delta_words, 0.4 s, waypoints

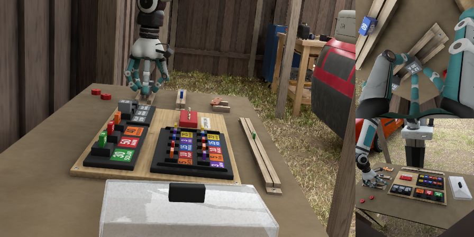R -79 252 1261, -1 100 1, -97 -2 24, 45, tips 0 -30 147, 112 -36 130, 17 25 146, -17 25 146, -113 -37 129. Base. Camera 1153, 2 26 96, 100 -8 0

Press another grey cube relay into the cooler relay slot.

R right 2 near 1 ccw 1 close 9t500504500i501500499m498497500r502496500l501501501
